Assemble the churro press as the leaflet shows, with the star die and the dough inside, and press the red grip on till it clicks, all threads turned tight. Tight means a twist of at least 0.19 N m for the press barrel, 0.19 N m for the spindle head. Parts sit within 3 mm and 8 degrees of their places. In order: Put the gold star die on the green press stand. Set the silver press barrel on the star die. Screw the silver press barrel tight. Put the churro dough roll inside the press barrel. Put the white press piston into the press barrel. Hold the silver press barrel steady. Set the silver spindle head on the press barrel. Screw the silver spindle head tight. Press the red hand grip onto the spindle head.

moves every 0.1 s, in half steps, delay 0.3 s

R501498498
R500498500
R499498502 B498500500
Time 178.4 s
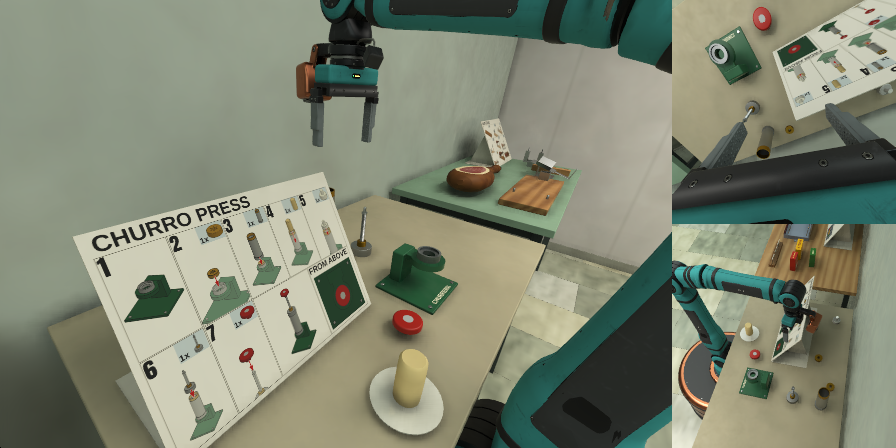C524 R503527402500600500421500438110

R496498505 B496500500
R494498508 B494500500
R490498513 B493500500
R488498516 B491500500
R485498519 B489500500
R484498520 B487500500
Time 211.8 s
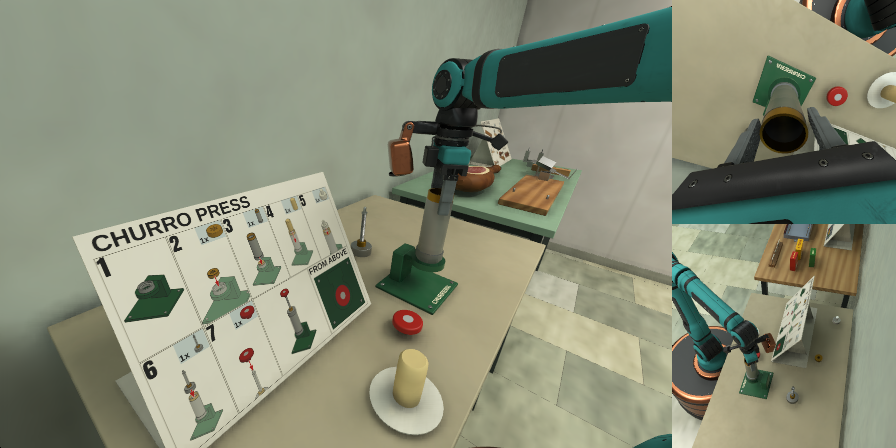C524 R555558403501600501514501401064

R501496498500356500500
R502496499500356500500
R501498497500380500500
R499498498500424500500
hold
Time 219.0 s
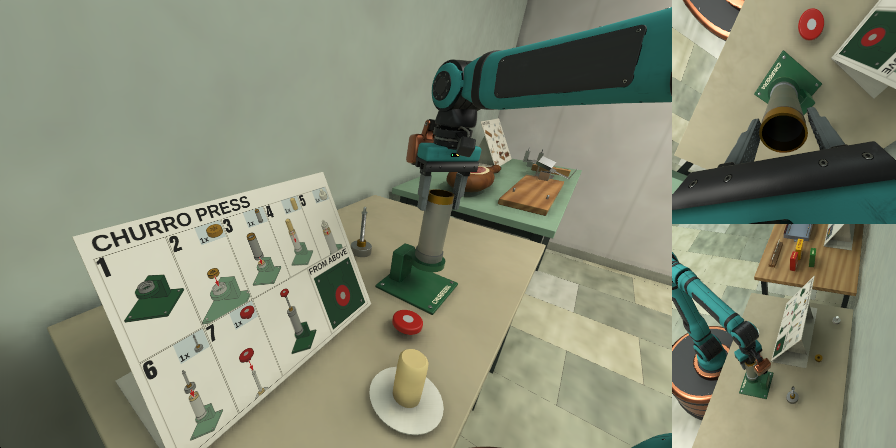C524 R555558403500600500408500462064

R502498499500356500500
R502498499500356500500
R499498498500358500500
R500498498500358500500
R500498498500356500500
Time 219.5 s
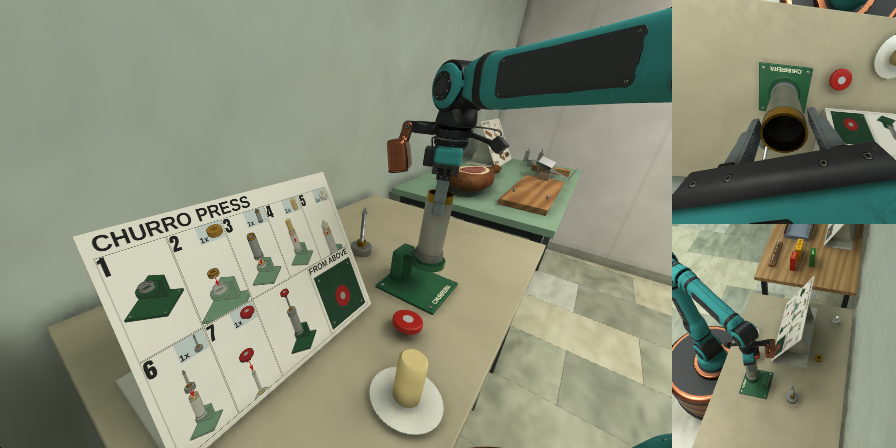C524 R555558403500600500484500401064

R501498498498356499500
R501498498498356499500
R501498499499356499500
R502498499500364500500
R502498499500402500500
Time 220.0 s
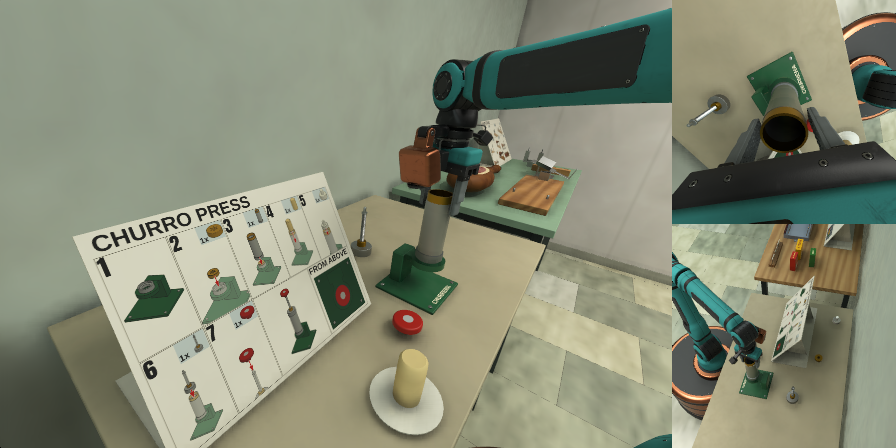C524 R555558403500600500576500435064

R500498498500446500500
R500498498
R500498498500496500460
R502498498500500500460
R502498498500500500460
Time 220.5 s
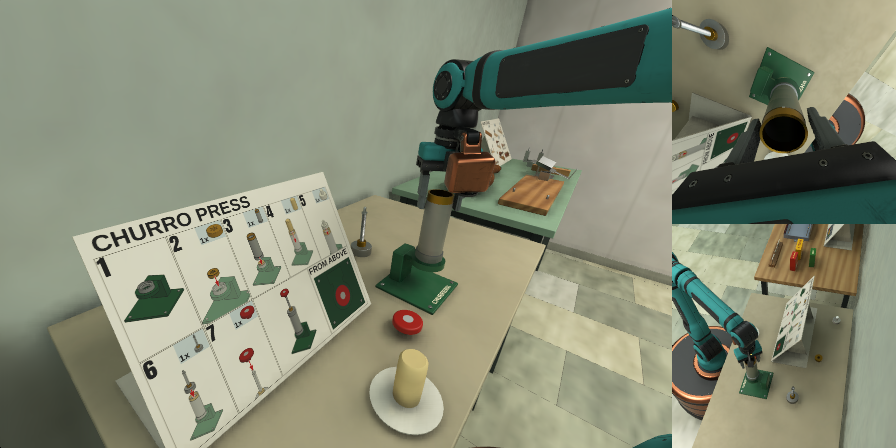C524 R555558403500600500600500502064

R500498498500500500490
R500498498500508500490
R500498498500546500490
R500498498500590500500
R500498498500624500500
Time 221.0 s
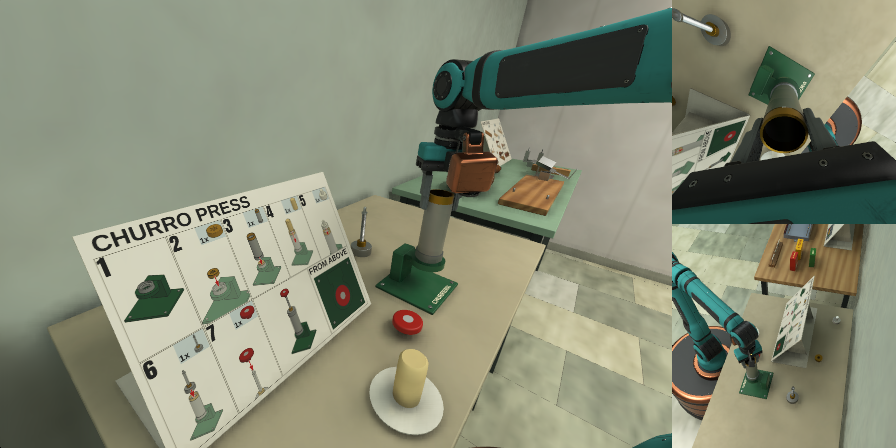C524 R555558403500600500600500503053

R500498498500638500500
R501498497500642500500
R502498499500644500500
R501498499500644500500
R501498498500644500500
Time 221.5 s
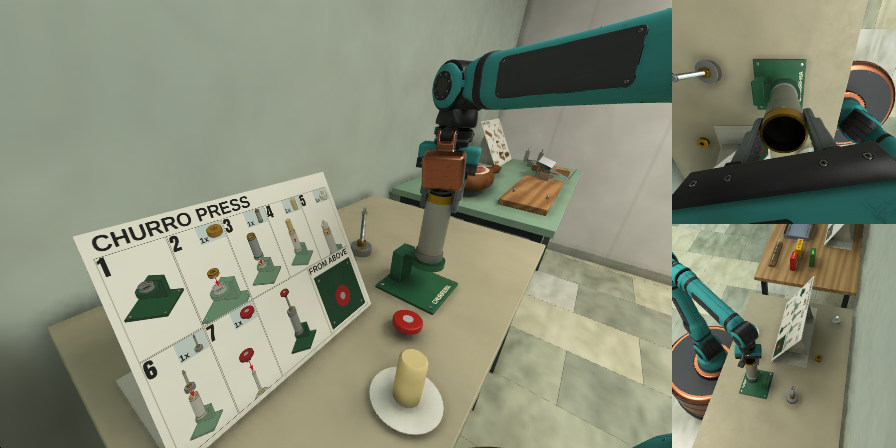C524 R555558403500600500585500447053

R501498498500644500500
R500498498500644500500
R500498500500644500500
R500498500500644500500
R500498500500644500500
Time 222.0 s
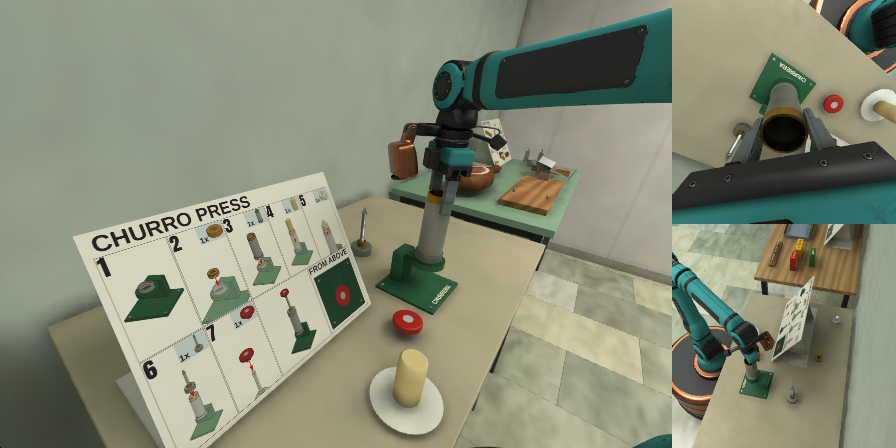C524 R555559402500600500489500401053

R500498500500644500500
R500498500500644500500
R500498500500644500500
R500498500500644500500
R500498500500644500500
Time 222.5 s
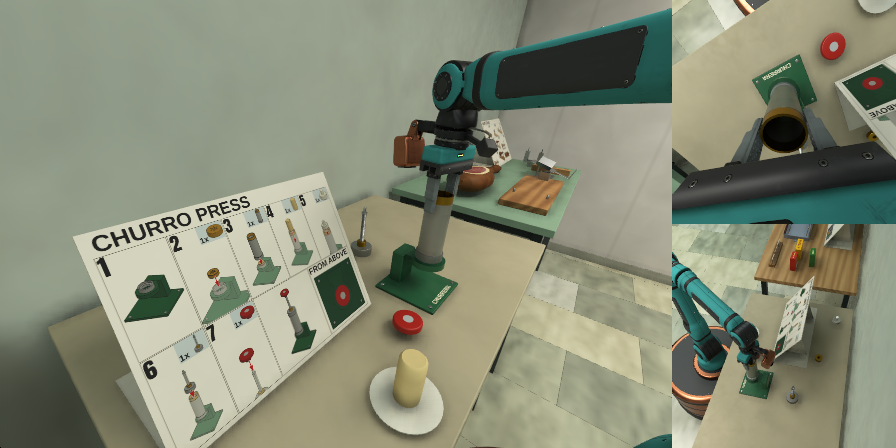C524 R555559402500600500410500457053

R500498500500644500500
R500498500500644500500
R502498499500644500500
R502498499500642500500
R501498498500642500500
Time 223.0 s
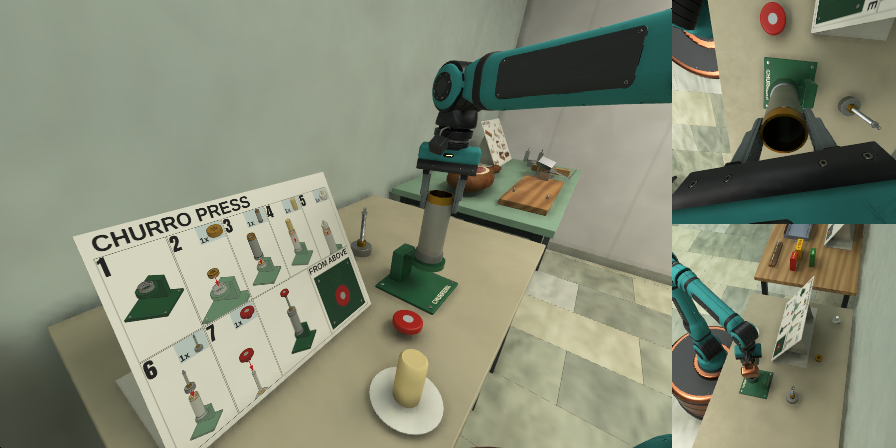C524 R555559402500600500416500555053

R501498498500644500500
R502498501500644500500
R502498500500644500500
R502498500500644500500
R502498499500636500500
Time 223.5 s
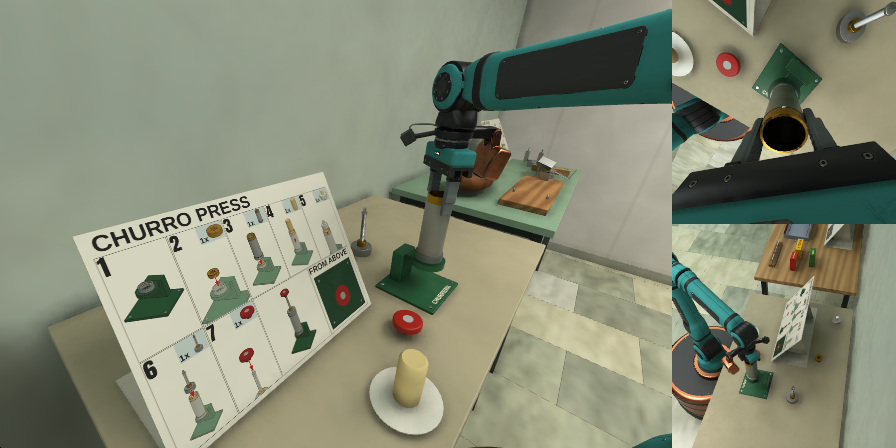C524 R555559402500600500502500600053

R502498499500598500500
R501498499500554500500
R501498498500520500500
hold
hold
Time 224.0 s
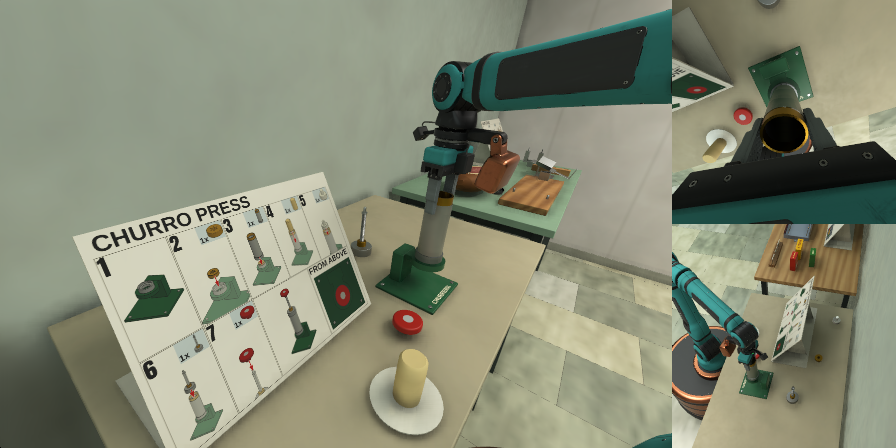C524 R555559403500600500577500563053

hold
R501498498500500500511
hold
hold
hold
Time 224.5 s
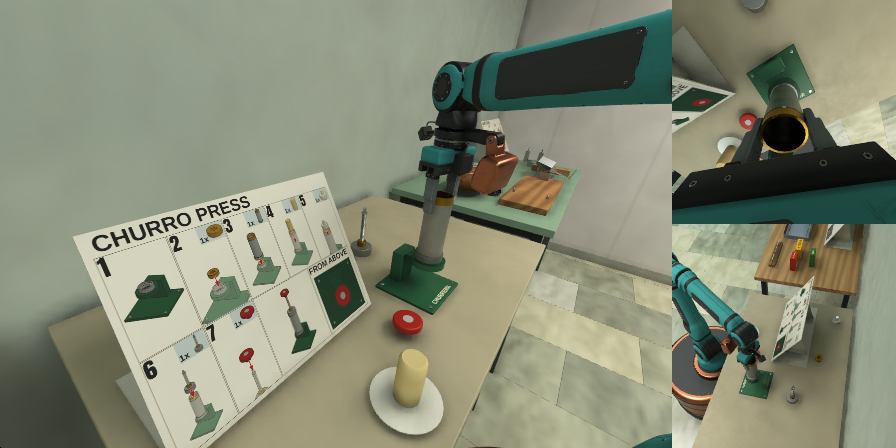C524 R555559403500600500583500556054

R501498498500476500500
R501498498500432500500
R501498498500390500500
R501498498500366500500
R500498497500358500500
R501498497500356500500
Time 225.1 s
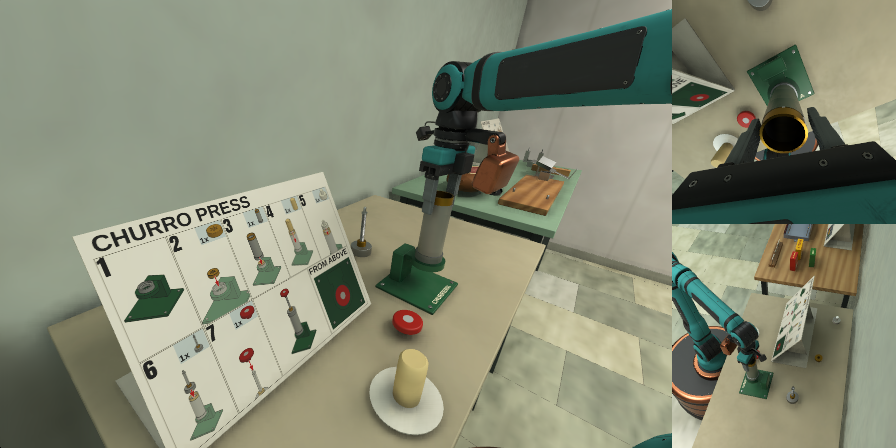C524 R555559403500600500570500572064

R499498498500356500500
R500498498500356500500
R500498498502356500500
R501498498502356501500
R501498498502356501500
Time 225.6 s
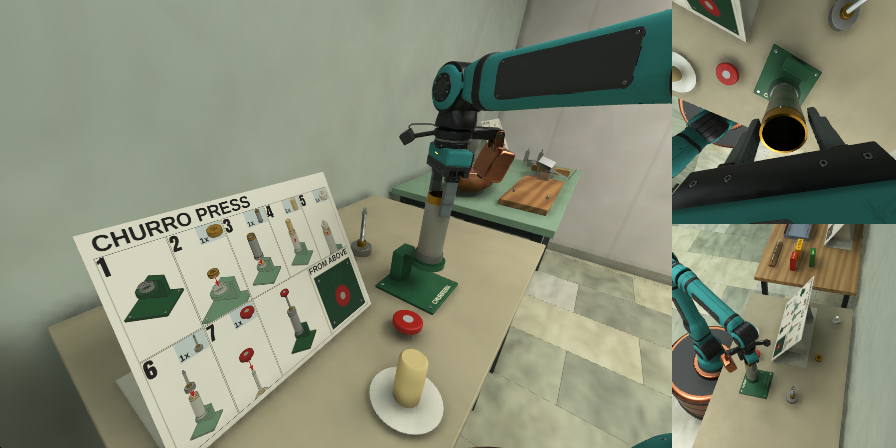C524 R555559403500600499487501599064

R501498499500356500500
R502498499500354500500
R502498499500354500500
R502498498500356500500
R502498498500356500500
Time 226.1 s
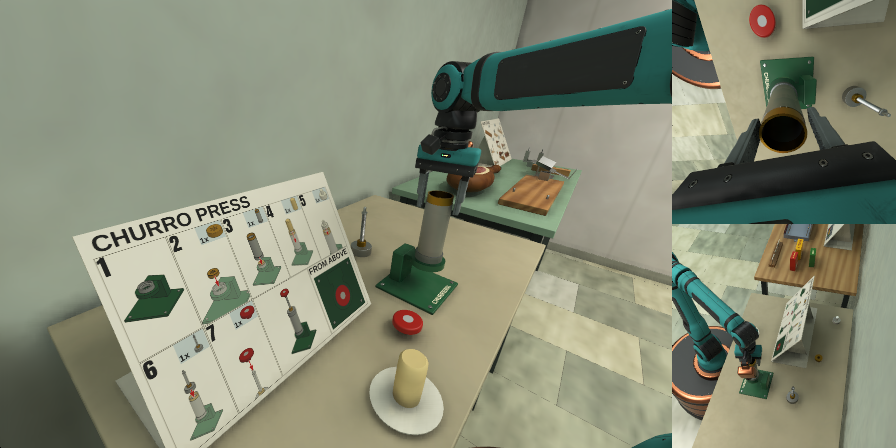C524 R555559403500600500409500541064

R500498498500356502500
R501498498499356502500
R501498498499356502500
R501498499500356500500
R502498499500356500500
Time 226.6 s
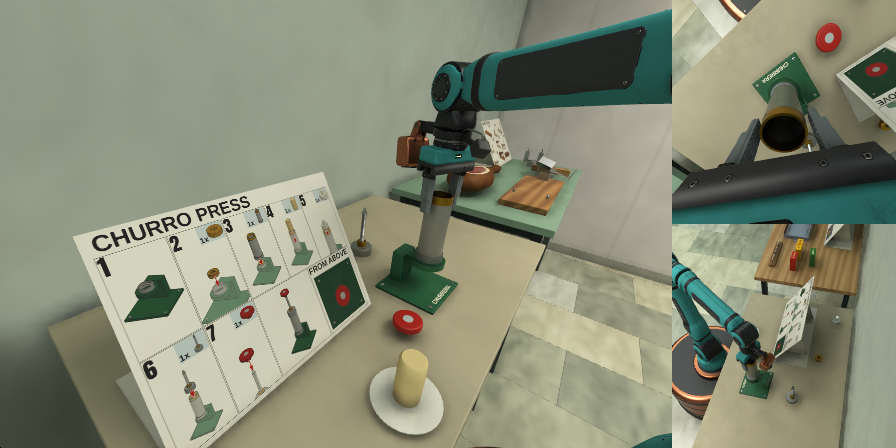C524 R555559403500600500424500435064

R501498497500356500500
R502498498500356500500
R500498498500354500500
R501498498500354500500
R500498500500356500500
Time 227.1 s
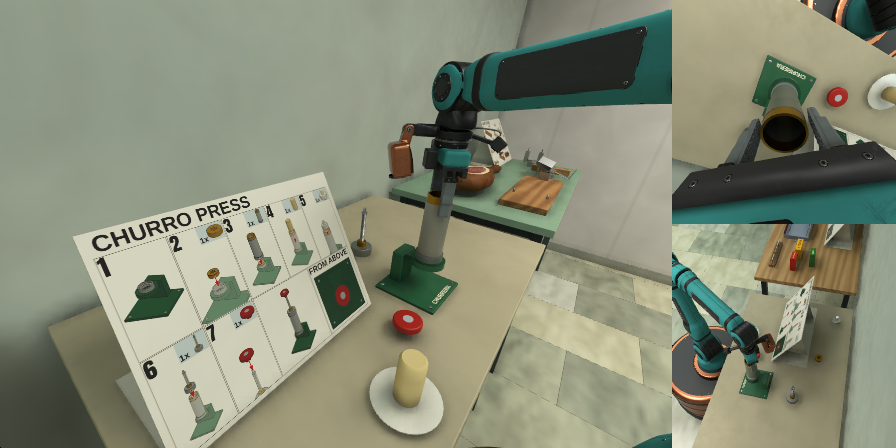C524 R555559403500600500506500400064

R501498498500356500500
R502498499500356500500
R501498497499380498500
R501498498499424498500
hold
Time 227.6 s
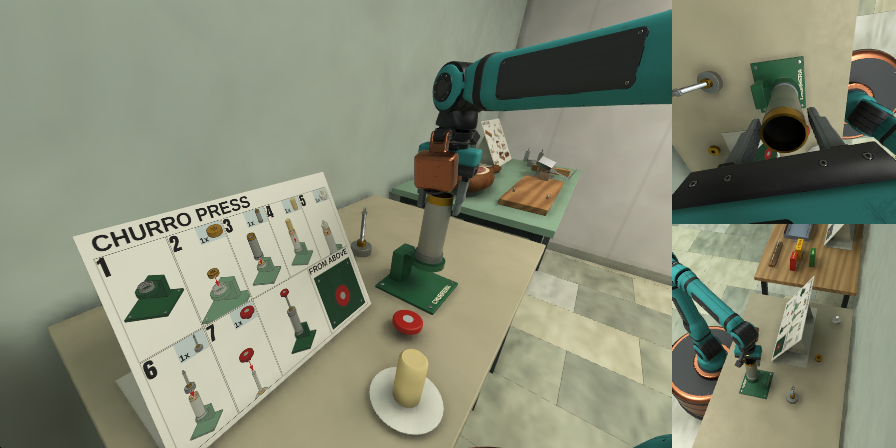C524 R555559403500600500593501463064

R500498498500490500500
R500498498500498500460
R500498500500500500460
R500498500500500500460
R500498500500500500490
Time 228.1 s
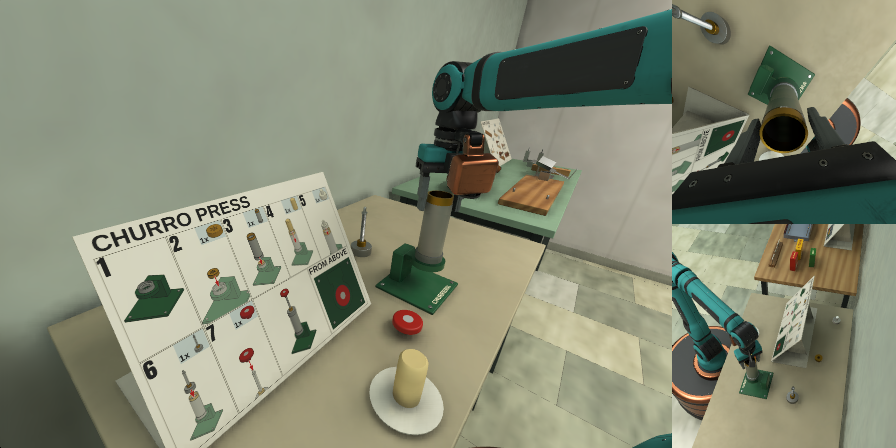C524 R555559403500600500600500506062

R500498500500522500490
R500498498500560500490
R500498498500596500500
R500498500500618500500
R502498500500624500500
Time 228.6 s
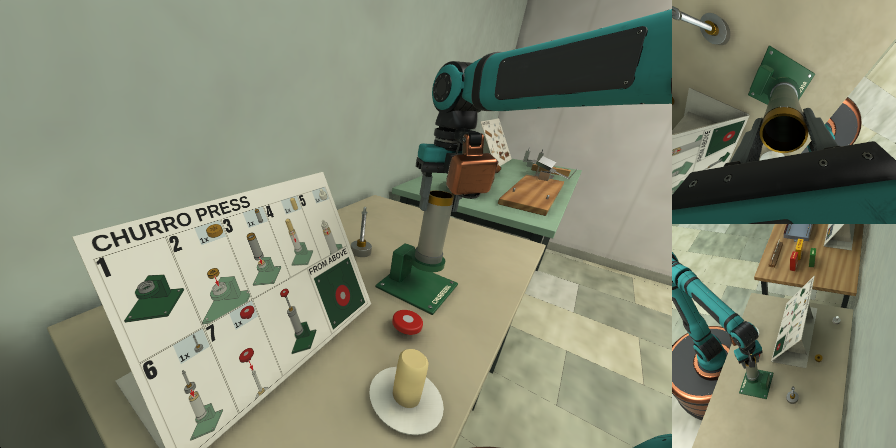C524 R555559403500600500600500501054

R502498499500626500500
R502498499500626500500
R502498499500628500500
R501498498500628500500
R501498498500626500500
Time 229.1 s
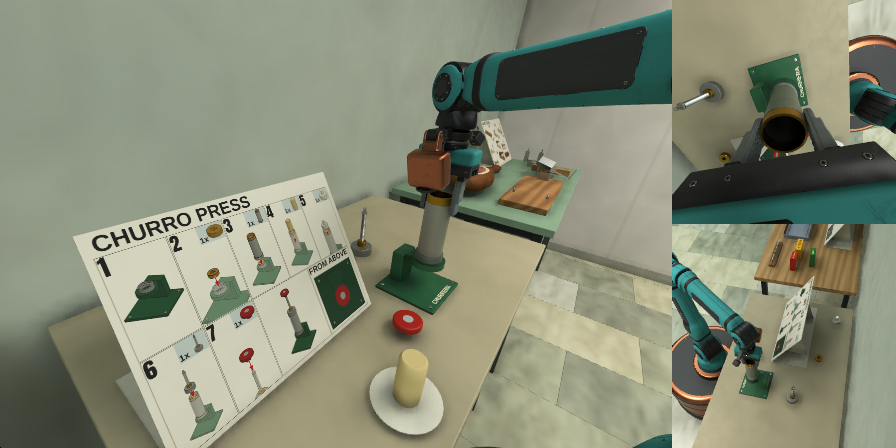C524 R555559403500600500569500427054

R501498498500626500500
R500498500500626500500
R500498500500626500500
R500498500500626500500
R500498500500606500500
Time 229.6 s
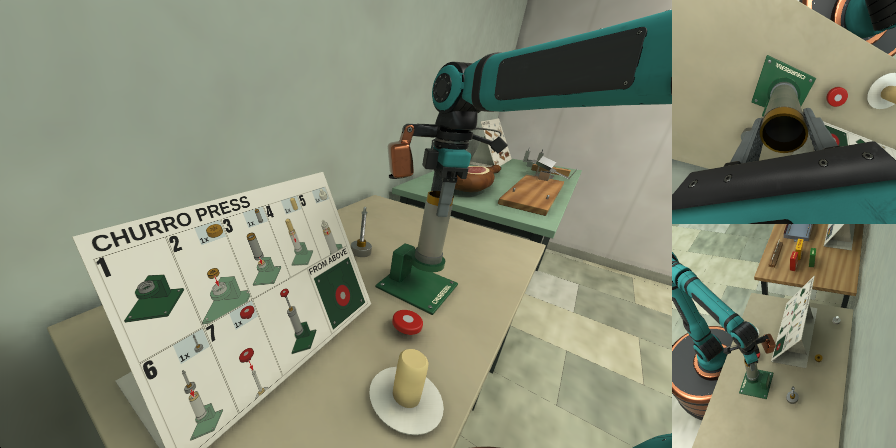C524 R555559402500600500477500403054

R502498499500568500500
hold
R501498499
hold
hold
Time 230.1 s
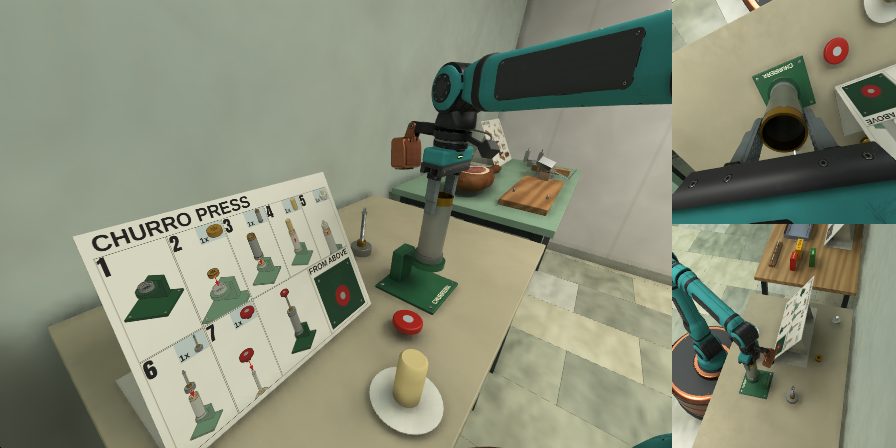C524 R555559403500600500424500435054

R501498498500512500500
R501498498500520500500
R501498498500520500500
hold
hold
hold
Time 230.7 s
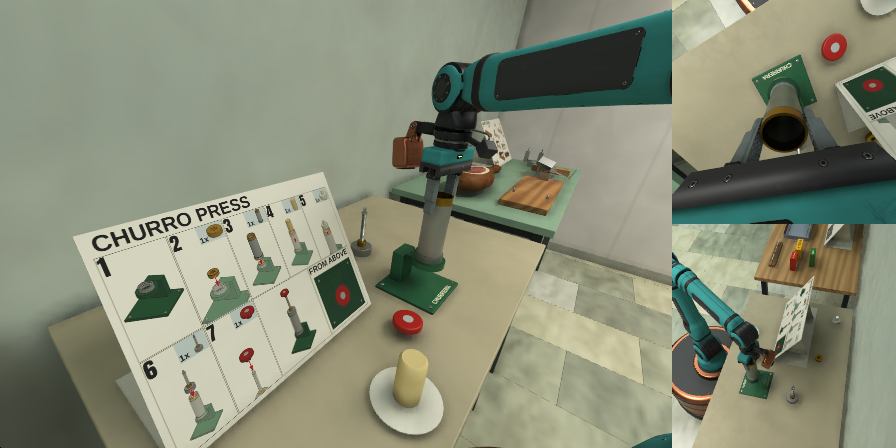C524 R555559403500600500421500439054

hold
R501498498500512500500
R501498498500520500500
R501498498500520500500
R501498498500516500500
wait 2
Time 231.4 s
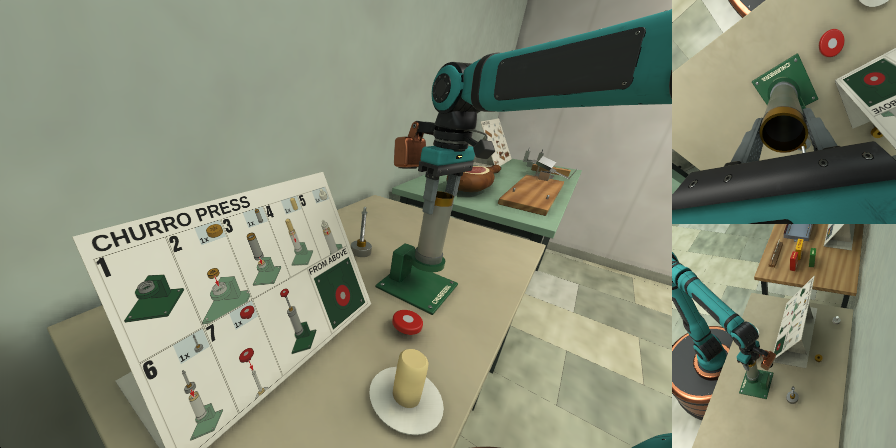C524 R555559403500600500416500446053

hold
R501498498500506500515
hold
hold
hold
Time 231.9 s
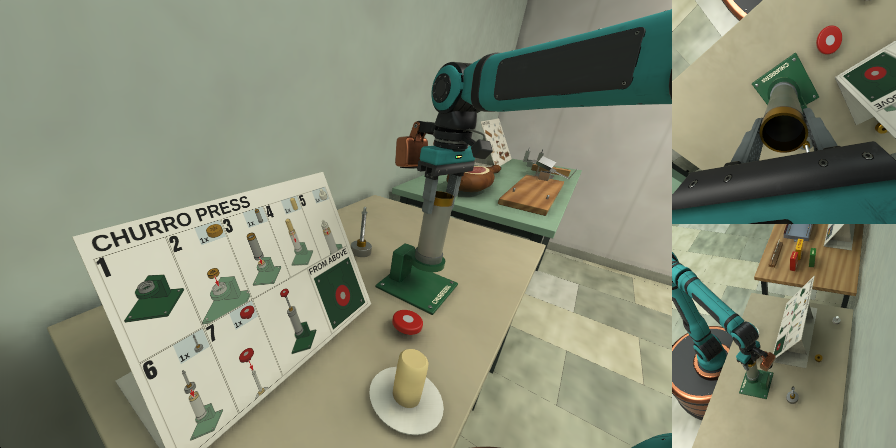C524 R555559403500600500414500449068

R501488498
R501470498
R501452498
R501440498
R500434496
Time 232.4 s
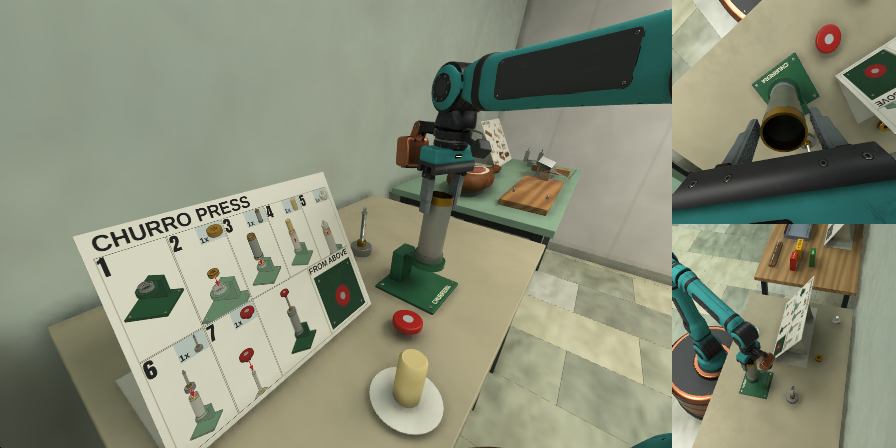C524 R555558403500600499413500451068

R501432494502498501500
R498438483503496502500
R495448468505492503500
R491462439505488503497
R485478412509484505500
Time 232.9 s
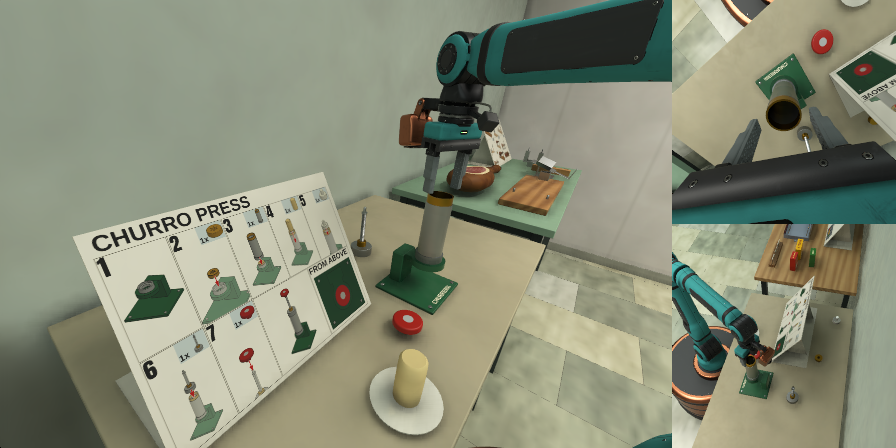C524 R555547402500600500413500451068

R481496390510480506497
R478512376512476510500
R475526371512472511497
R476534369513470512500
R474542370513468513500
